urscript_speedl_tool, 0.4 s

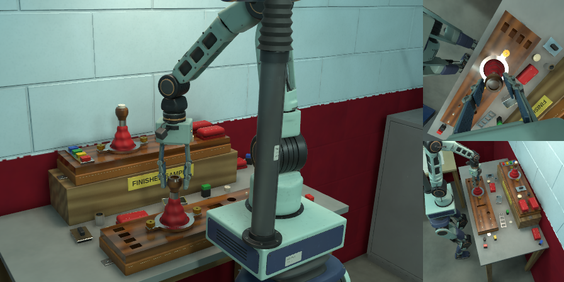R -91 553 1280, 1 100 0, -99 1 11, 52. Base. Camera 751, 1 32 95, 100 -3 0

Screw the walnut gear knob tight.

speedl(in_tool([0.000, 0.001, 0.001, 0.00, 0.00, -0.43]), a=5)
rq_move(180)
set_base([0.000, 0.000, 0.000])
